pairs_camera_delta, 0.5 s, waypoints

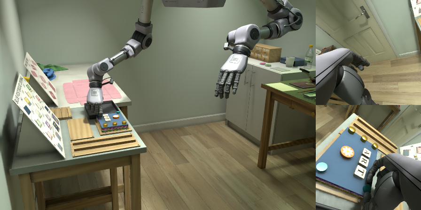R -298 52 1539, -6 91 42, 15 42 -89, 11, tips 15 28 108, 22 64 110, 5 43 71, -11 40 64, -27 38 58. L 259 -54 1136, 0 94 33, 64 -26 72, 96, tips 15 12 123, 26 -105 124, 5 -106 125, -16 -106 122, -40 -102 103. Base. Camera 595, 0 -94 -33

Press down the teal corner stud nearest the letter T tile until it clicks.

R: position x=-2 y=-25 z=-8 rotation rx=-3.0 ry=+0.3 rz=-0.8 grip=-1 thumb thumb_x=+0 thumb_y=+1 thumb_z=+0 index index_x=+0 index_y=-1 index_z=+0 middle middle_x=+0 middle_y=+0 middle_z=+3 ring ring_x=+0 ring_y=+0 ring_z=+1 little little_x=+0 little_y=+0 little_z=+2 | base forward=+0 left=+0 turn_left=+0.0
